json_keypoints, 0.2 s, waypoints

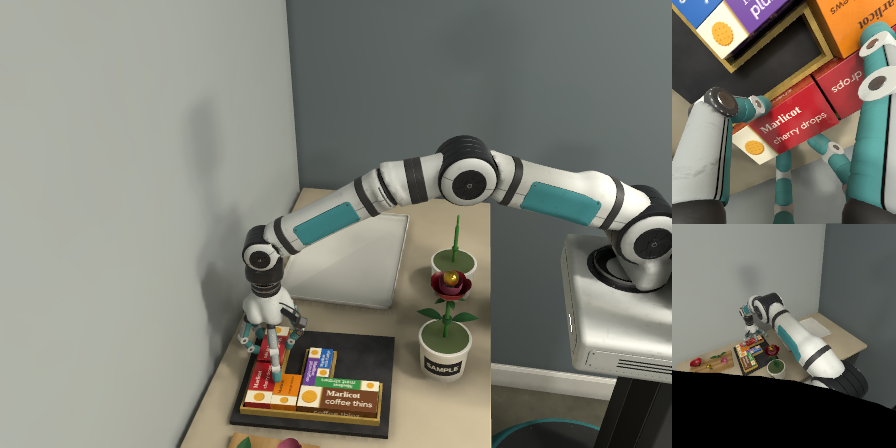R 755 153 50, 1 1 -100, 99 10 1, 53, tips 0 -35 147, 99 -32 140, 20 28 146, -21 28 147, -97 -32 141. Base. Camera 386 1023 1001, 20 -80 -57, -97 -22 -3
{"arm": {"points": [754.2, 150.8, 170.0, 719.1, 148.9, 49.6, 791.9, 156.3, 50.5], "thumb": [0.0, -34.6, 146.8], "index": [98.6, -31.8, 140.0], "middle": [19.9, 28.1, 146.3], "ring": [-20.7, 27.9, 146.6], "little": [-97.3, -31.5, 140.9]}, "base": [0.0, 0.0, 0.000]}

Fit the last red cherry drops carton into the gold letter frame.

{"arm": {"points": [753.7, 151.0, 165.9, 726.1, 149.8, 45.5, 784.4, 155.7, 46.3], "thumb": [0.0, -33.6, 146.8], "index": [98.9, -32.2, 139.7], "middle": [19.9, 27.1, 146.3], "ring": [-20.7, 26.9, 146.6], "little": [-98.1, -32.0, 140.3]}}
